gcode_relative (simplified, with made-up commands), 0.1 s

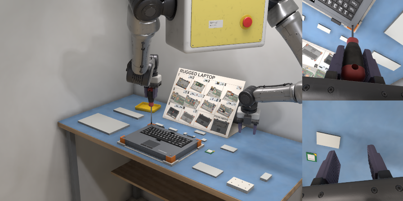R 172 -281 118, 14 -11 -98, -62 -79 0, 52. L 550 48 202, 0 1 -100, 64 77 0, 31. Base. Camera -1154 623 829, 89 -30 -34, -32 -95 -1

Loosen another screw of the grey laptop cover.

T2 G91 G1 X0.8 Y0.8 Z2.2 A-0.1 B-0.1 C-10.2 S0.0
